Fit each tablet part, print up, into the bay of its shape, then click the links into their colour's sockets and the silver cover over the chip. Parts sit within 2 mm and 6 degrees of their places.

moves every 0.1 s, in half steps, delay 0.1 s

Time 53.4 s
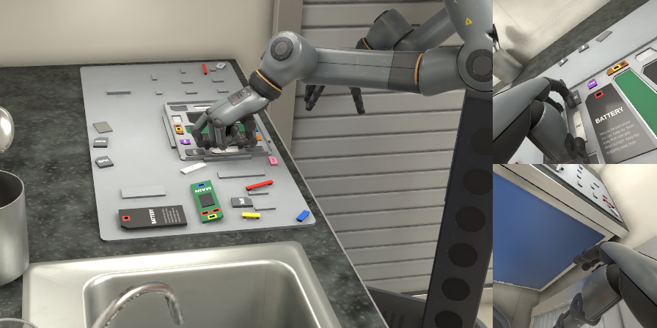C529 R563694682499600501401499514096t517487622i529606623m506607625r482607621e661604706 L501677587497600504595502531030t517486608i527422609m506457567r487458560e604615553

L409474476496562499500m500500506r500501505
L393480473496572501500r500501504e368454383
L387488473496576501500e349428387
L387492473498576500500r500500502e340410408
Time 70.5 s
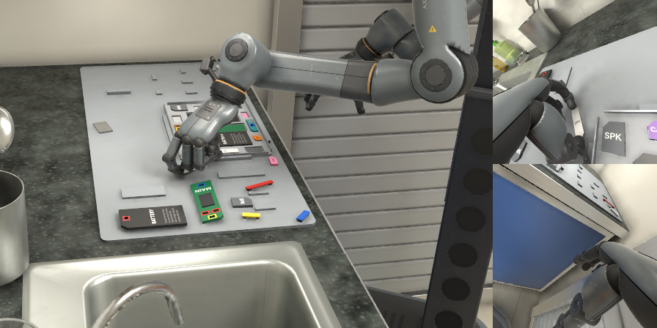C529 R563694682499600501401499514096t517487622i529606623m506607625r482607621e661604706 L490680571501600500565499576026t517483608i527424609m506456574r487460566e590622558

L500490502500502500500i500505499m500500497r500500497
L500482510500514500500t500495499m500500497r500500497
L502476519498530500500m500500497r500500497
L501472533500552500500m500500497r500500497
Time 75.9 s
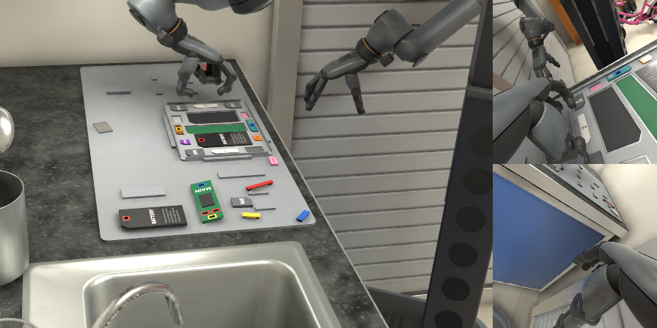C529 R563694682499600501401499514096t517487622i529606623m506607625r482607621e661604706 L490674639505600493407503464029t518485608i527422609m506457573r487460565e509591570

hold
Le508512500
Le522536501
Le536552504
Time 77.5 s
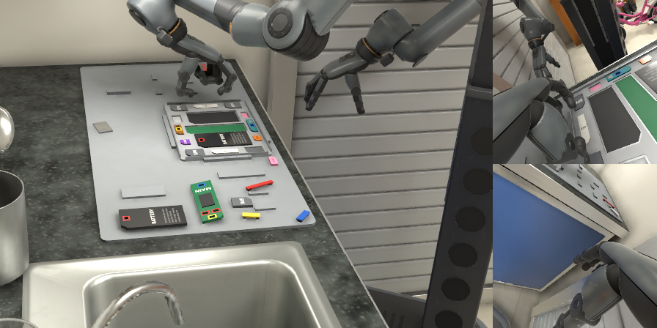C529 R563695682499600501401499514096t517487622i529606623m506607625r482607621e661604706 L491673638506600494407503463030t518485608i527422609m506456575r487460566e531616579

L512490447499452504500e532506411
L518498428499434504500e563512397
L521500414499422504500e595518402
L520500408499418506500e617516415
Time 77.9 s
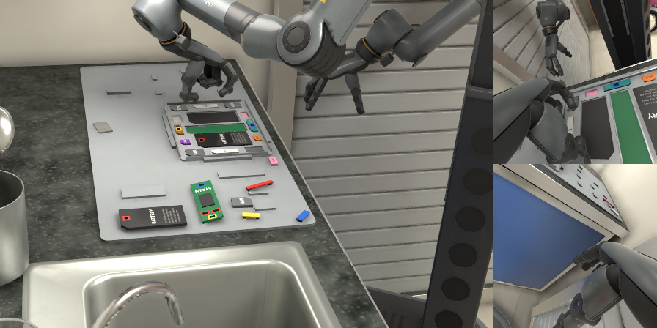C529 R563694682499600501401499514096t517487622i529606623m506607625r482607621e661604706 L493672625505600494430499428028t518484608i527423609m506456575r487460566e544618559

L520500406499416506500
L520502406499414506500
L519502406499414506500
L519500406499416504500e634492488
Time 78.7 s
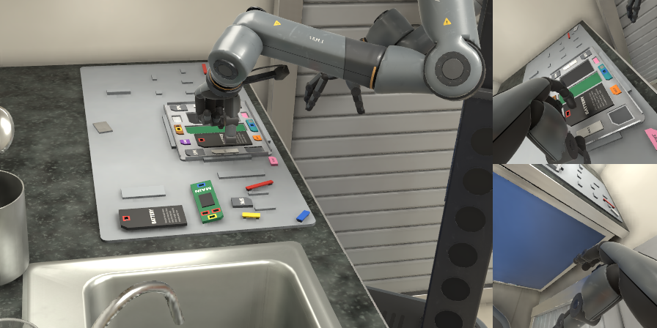C529 R563695682499600501401499514096t517487622i529606623m506607625r482607621e661604706 L501671587503600498544496410028t518484608i527423609m506456575r487460566e594617549

L522502407497416503500e585476543
L522502407499414504500e572470526
L520502408499414504500e560470517
L521504412500416502500e544476522
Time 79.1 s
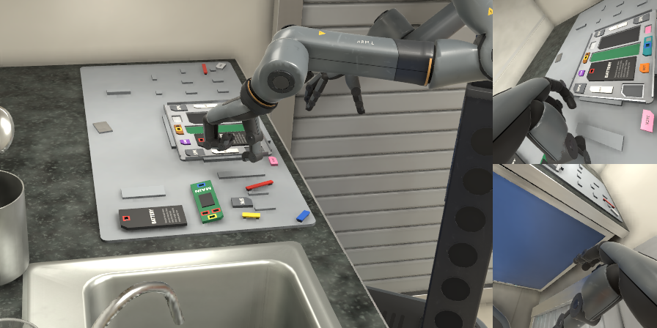C529 R563695682499600501401499514096t517487622i529606623m506607625r482607621e661604706 L507671563502600498593498464028t518484608i527423609m506456575r487460566e616610558

L520510418502422502500e529488527
L515518430502432502500e516500528
L511522449500450502500e506504522
L509522469500468500500e499504514
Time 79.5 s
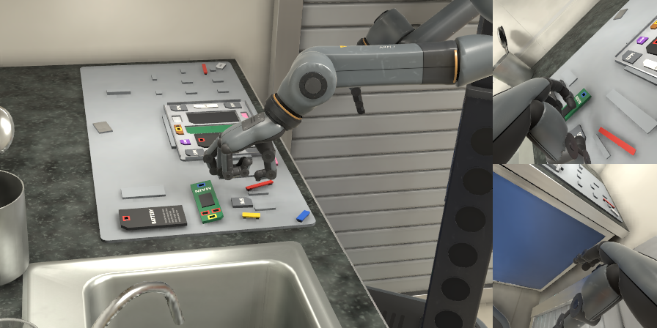C529 R563694682499600501401499514096t517487622i529606623m506607625r482607621e661604706 L511673546501600500598499518028t518484608i527423609m506456575r487460566e621608562

L505516487500484500500e496504507
hold
hold
hold
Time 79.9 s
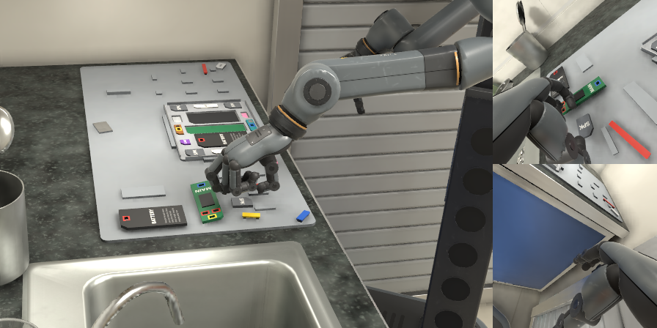C529 R563694682499600501401499514096t517487622i529606623m506607625r482607621e661604706 L512675543500600500596500528028t518484608i527423609m506456575r487460566e621609563

L498518502t500495500i500504500e495502493
L498530502498498498500e491504494
L500524500i500505499e494506501
L500514500500500500500t499497499i499506499
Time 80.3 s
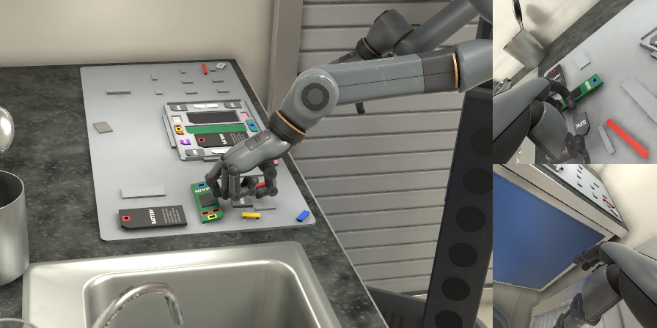C529 R563694682499600501401499514096t517487622i529606623m506607625r482607621e661604706 L511679543501600499596499529024t518481608i526425609m506456575r487460566e620609562

hold
Lt500498500i500505501
Lt500498500i500504500
L500502500t500498500i499505500
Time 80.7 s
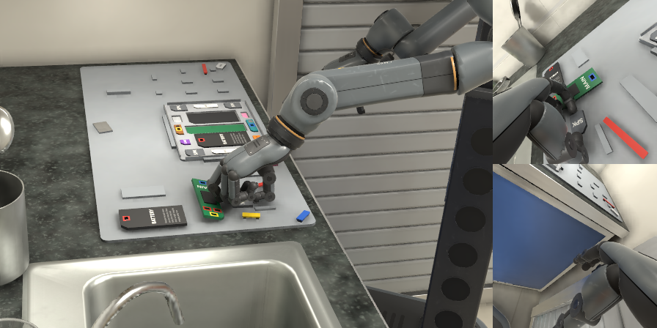C529 R563695682499600501401499514096t517487622i529606623m506607625r482607621e661604706 L511680543501600499596499529017t517478608i526432609m506456575r487460566e619610563

Li500499500
Lt500499499i500502499
L500496500t501497499i500504498m500500497r500500497
L500490502500502500500
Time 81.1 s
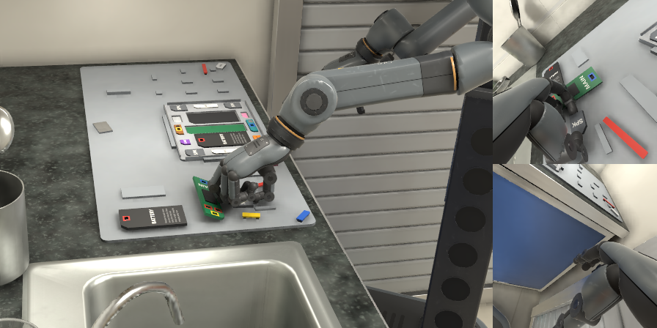C529 R563695682499600501401499514096t517487622i529606623m506607625r482607621e661604706 L511680543501600499596499529016t517477608i526433609m506456575r487460566e619610563

L501482506500512500500t501496499i500506498m500500497r500500497
L501476515500528500500m500500497r500500497
L500472527498548500500m500500497r500500497
L502474537498566498500m500500497r500500497
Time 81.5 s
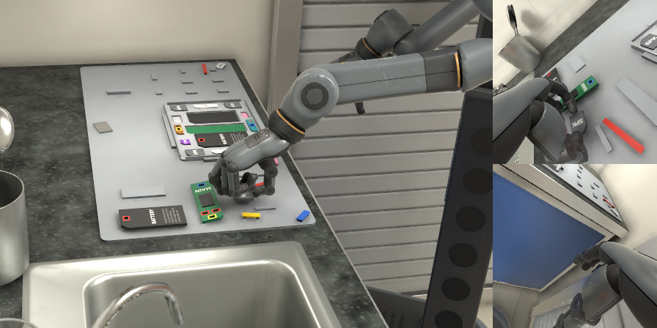C529 R563695682499600501401499514096t517487622i529606623m506607625r482607621e661604706 L512676545501600499599499514016t517477608i526433609m506456570r487460562e621603552

L502484546501578496500
L501492549501584496500m500500497r500499497
L503498550501584496500
L503500550501584494500e374400393
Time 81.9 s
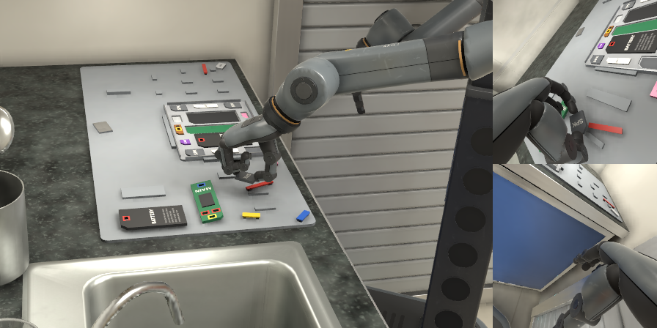C529 R563694682499600501401499514096t517487622i529606623m506607625r482607621e661604706 L512673555502600497590497457016t517477608i526433609m506456567r487459559e607583523

L504500548501582494500m500500497r500499499e364410421
L501498549503582495500e356426448
L503498550504584493500e363448472
L503498550502586492500m500499499r500499499e385484493
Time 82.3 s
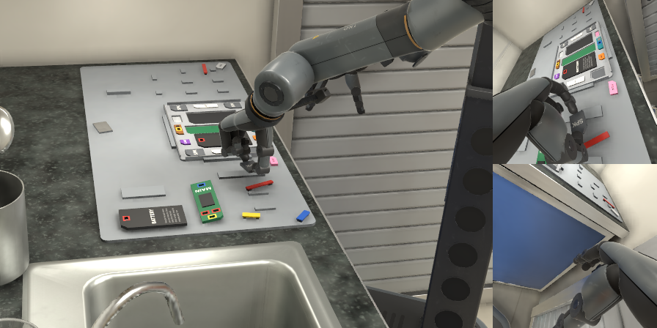C529 R563694682499600501401499514096t517487622i529606623m506607625r482607621e661604706 L514673566504600495547494412016t517477608i526433609m506456564r487458557e578568511

L503498550502586492500e412520507
L505498550504586493500
L505496552504588491500
L505498552504588491500
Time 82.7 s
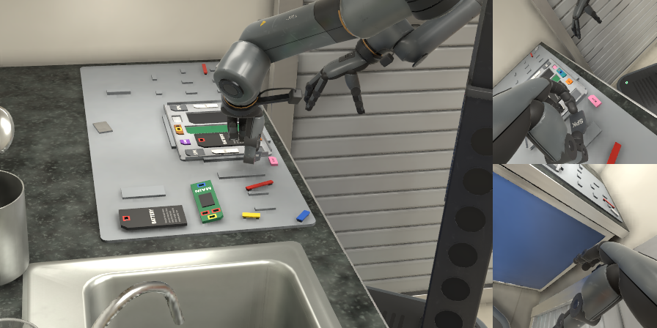C529 R563694682499600501401499514096t517487622i529606623m506607625r482607621e661604706 L515673576506600494484495401016t517477608i526433609m506455563r486457556e561575514

L503498552504586491500
L503500550504586491500
L502506548504580491500
L503514544502572492500
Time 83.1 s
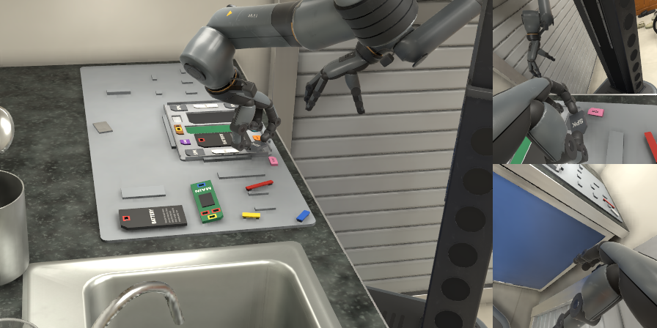C529 R563694682499600501401499514096t517487622i529606623m506607625r482607621e661604706 L516674587508599493427501431016t517477608i526433609m506455563r486457556e547588523

L503518533501556494500
L502516521501536496500
L500510510500518498500
hold
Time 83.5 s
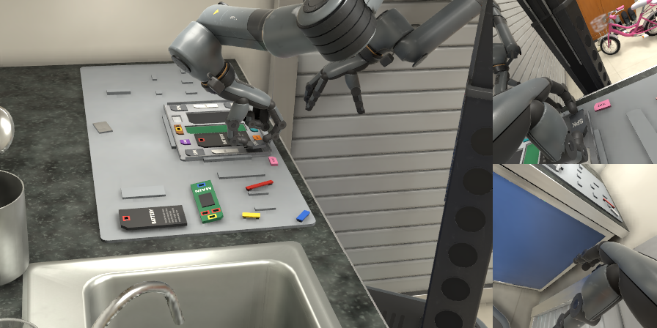C529 R563695682499600501401499514096t517487622i529606623m506607625r482607621e661604706 L517677593510599491408506462016t517477608i526433609m506455563r486457556e540595531

hold
L502506500500500498500
L502510500
L500510500
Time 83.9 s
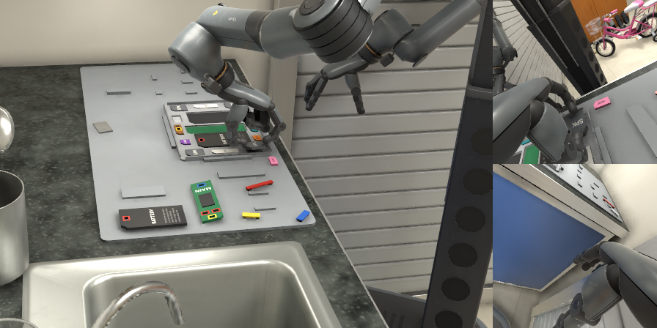C529 R563694682499600501401499514096t517487622i529606623m506607625r482607621e661604706 L517678593511599491407507463016t517477608i526433609m506455563r486457556e539596532

L498506500
L496504501
L495502503502500500500
L498502502508500502500
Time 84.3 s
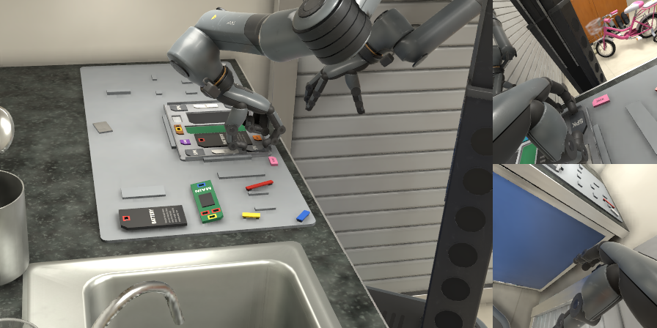C529 R563694682499600501401499514096t517487622i529606623m506607625r482607621e661604706 L517679593511599491407507463016t517476608i526433609m506455563r486457556e539596533

L498500498514500503500
L500500498510500502500
hold
hold
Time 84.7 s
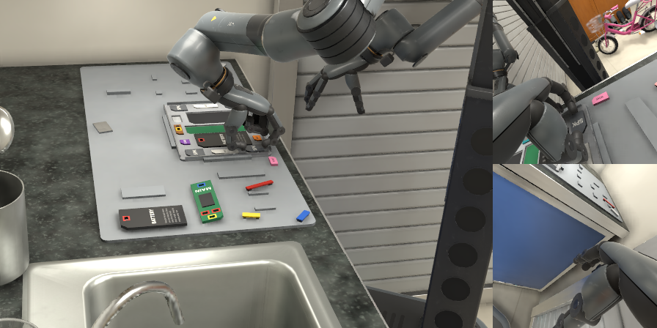C529 R563694682499600501401499514096t517487622i529606623m506607625r482607621e661604706 L516679593509600498407508463016t518476608i526433609m506455563r486457556e541595531

hold
L500502498t500497499i500504499
Lt500499500i500501500
Lt500501500i500499500
Lt500502500i500498500
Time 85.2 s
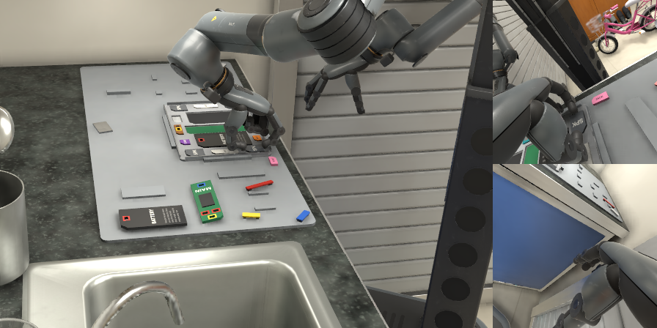C529 R563694682499600501401499514096t517487622i529606623m506607625r482607621e661604706 L516679593509600498407507463016t517476608i526432610m506455563r486457556e541595531

L500496500t500503500i500498500
L502490498i500498500
L510482490502500502500t500501500m500501503r500501502
L519476480501500504500t500499500m500500506r500502506
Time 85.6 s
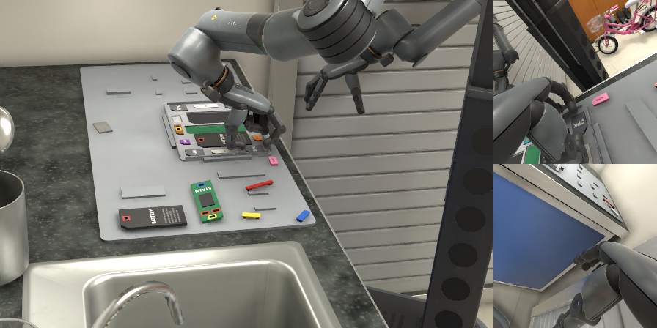C529 R563695682499600501401499514096t517487622i529606623m506607625r482607621e661604706 L517678593509600498407508463019t517479608i526430610m506455563r486457556e541595530

L532476466503502507500m500500506r500502508
L540482456502502509500i500500499m500500506
L535498463500502508500m500500505r500500504
L522512476501502504500m500501505r500500503
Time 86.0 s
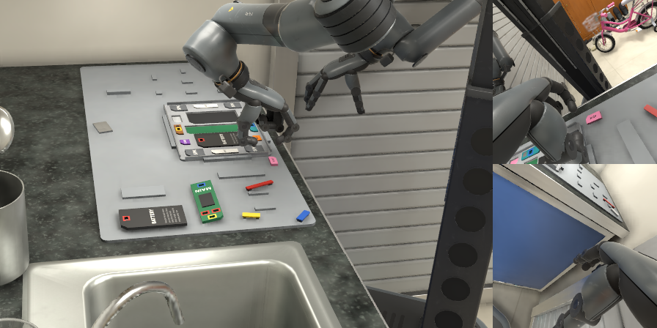C529 R563694682499600501401499514096t517487622i529606623m506607625r482607621e661604706 L524674585503600499407502464018t517478608i526430609m506456571r487460564e548585521

L510510490
L503504497500500500500
hold
hold
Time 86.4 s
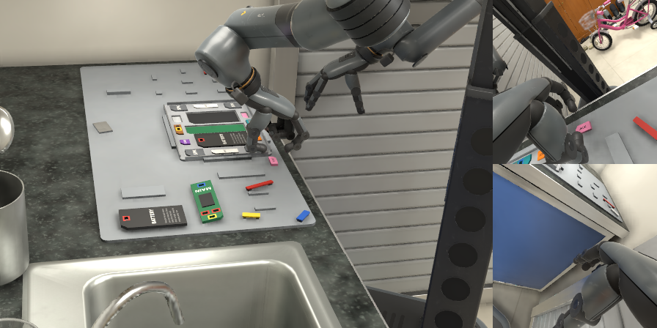C529 R563695682499600501401499514096t517487622i529606623m506607625r482607621e661604706 L526675583501600500406501465018t517478608i526430609m506457575r487460567e549584520

L500508500t500497500i500502500
L500516500t500495500i500505500
L500518500
L498516500i500505500
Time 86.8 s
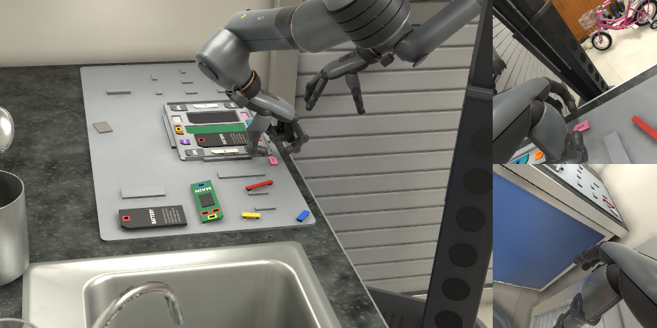C529 R563694682499600501401499514096t517487622i529606623m506607625r482607621e661604706 L526678583502600500406501465013t517474608i526433609m506457575r487460567e549586521

L500514500t500498500i500505500
L502510502i500505500
Lt500498500i500505500
Lt500497499i500505500
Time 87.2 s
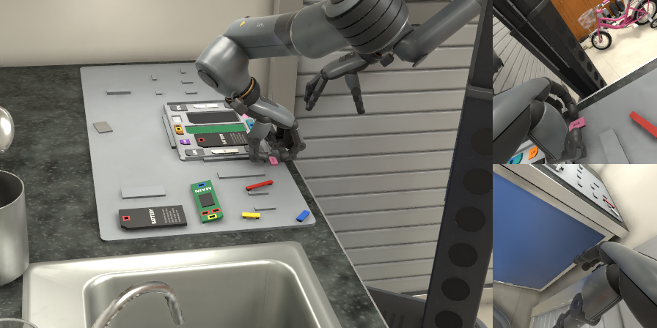C529 R563694682499600501401499514096t517487622i529606623m506607625r482607621e661604706 L526680583502600500406501465007t517472608i525439609m506457575r487460567e549587522

Lt500497499i500505500
Lt500497500i500505500
Lt500497500i500505500
Lt500496500i500505500
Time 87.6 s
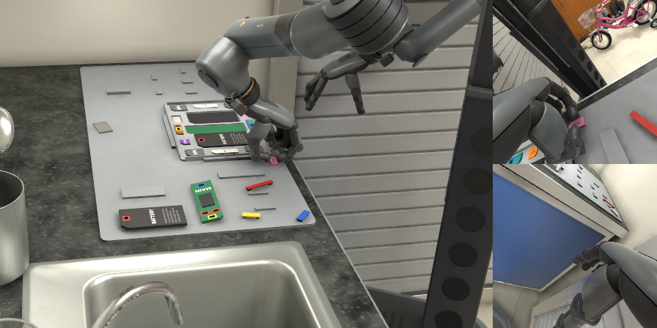C529 R563694682499600501401499514096t517487622i529606623m506607625r482607621e661604706 L526680583501600500406501465001t517468608i525445609m506457575r487460567e549587522

L500496498t500499499i500501499
L498490502500498500500t501497498i500503497m500500498r500500498
L492482517500490500500t501496497i500504496m500500497r500500497
L486476534500476500500t501494498i500506497
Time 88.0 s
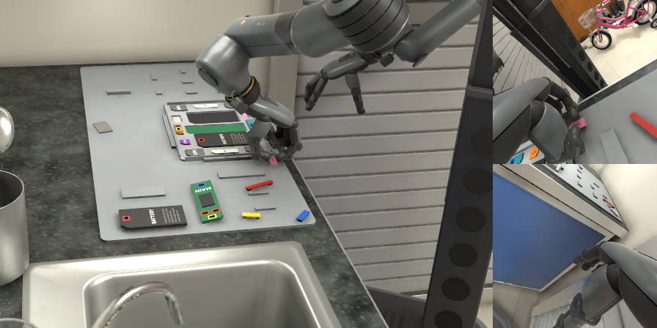C529 R563694682499600501401499514096t517487622i529606623m506607625r482607621e661604706 L525679583501600500407501464001t517469608i525445609m506456574r487460566e549586521

L477474558500458500500m500500497r500500497
L468474579500444500500m500500497r500500497
L461482594502434500500m500500497
L459492602502428498500m500500497r500500497
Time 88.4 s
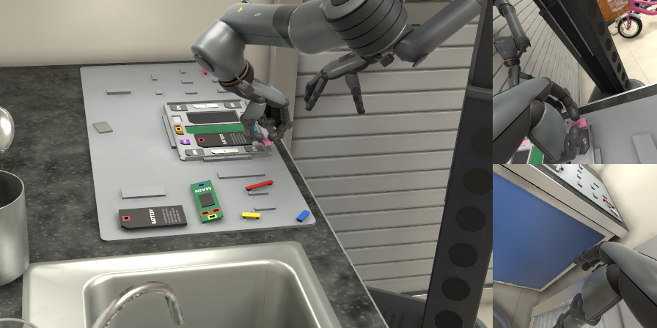C529 R563694682499600501401499514096t517487622i529606623m506607625r482607621e661604706 L521674595501600499421501439001t517469608i525446609m506456570r487459562e549589523

L457498603500424498500
L457500603500424500500m500500497r500500497
L459500604500424502500
L461500604500424500500m500500497r500499498
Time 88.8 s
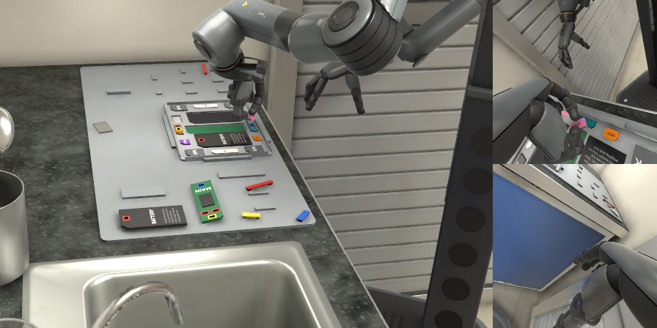C529 R563694682499600501401499514096t517487622i529606623m506607625r482607621e661604706 L510673620503600499472500404001t517469608i525446609m506456567r487459559e551603532

L459500604502424500500e535580575
L459500602500426502500e543584593
L465508595498432502500m500499499r500499499
L469516585500438502500
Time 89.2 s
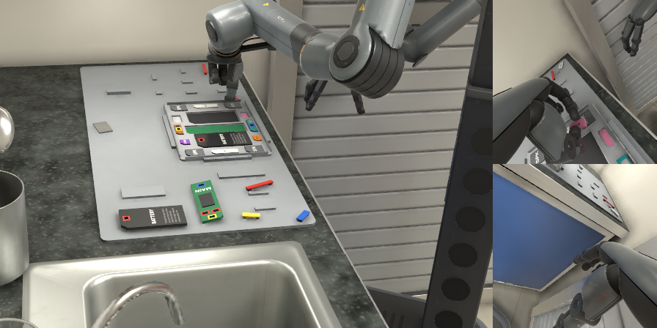C529 R563694682499600501401499514096t517487622i529606623m506607625r482607621e661604706 L501673642504600500527499404001t517469608i525446609m506456564r487459557e558619551

L476520562500454502500
L485522540500472502500
L494522519500486502500
L499520504
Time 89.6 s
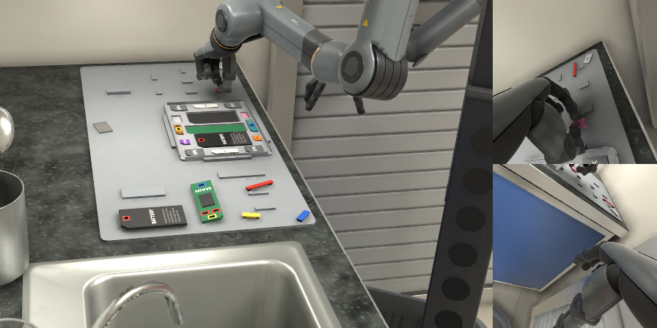C529 R563695682499600501401499514096t517487622i529606623m506607625r482607621e661604706 L497678655504600501554499416001t517469608i525446609m506455564r486458557e562625564

L500514498
L500508498
L502504500
hold
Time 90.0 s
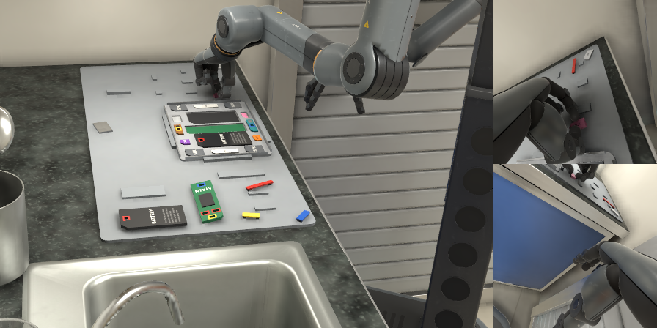C529 R563694682499600501401499514096t517487622i529606623m506607625r482607621e661604706 L497680654504600501555499417002t517469608i525446609m506455564r486458557e563625564

L500500500
hold
Lt501496498i500504498
L500502500t500498499i500501499
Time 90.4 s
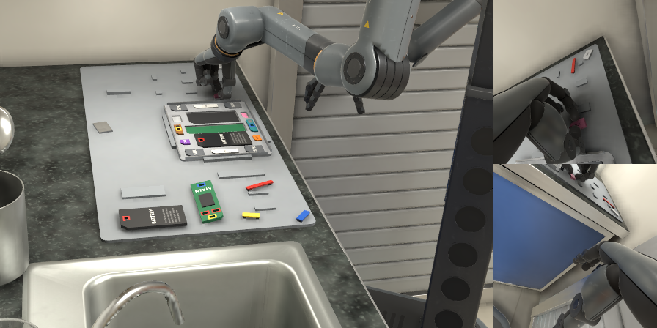C529 R563694682499600501401499514096t517487622i529606623m506607625r482607621e661604706 L497680655503600501555499417002t517469608i525446609m506455564r486458557e563625564

Lt500501500i500499500
Lt500502500
Lt500503500i500498500
L500496500t500504500i500497500
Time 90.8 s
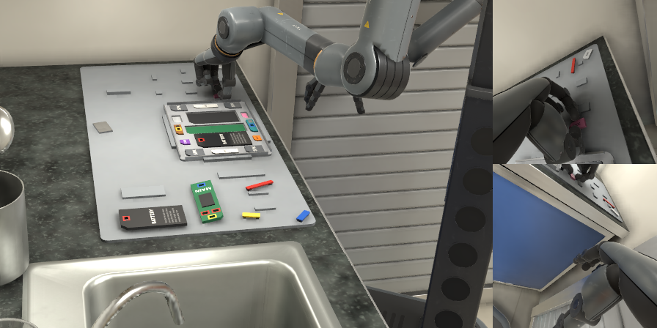C529 R563694682499600501401499514096t517487622i529606623m506607625r482607621e661604706 L497681655503600501555499416003t517469607i525445609m506455564r486458557e563625565

L500490500500502500500t500507501i501492500m500500502r500501502
L500482500500512500500t500511501i501487500m500501506r500501505
L500476500500524502500t500512501i501484500m500500506r500502506
L500472500502542502500t500507500m500500506r500501506
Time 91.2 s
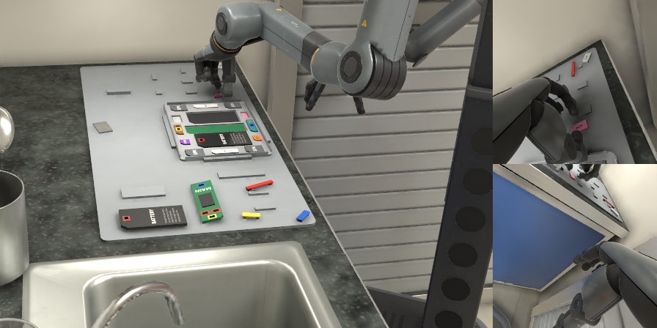C529 R563694682499600501401499514096t517487622i529606623m506607625r482607621e661604706 L497677655503600500547499412020t517480608i526432609m506456569r487459561e559624562

L500472500502560500500t500502499m500500506r500501505
L500476500502572500500t500499499
L500484500500576500500r500500502e412458491
L500492500500578500500e420462509
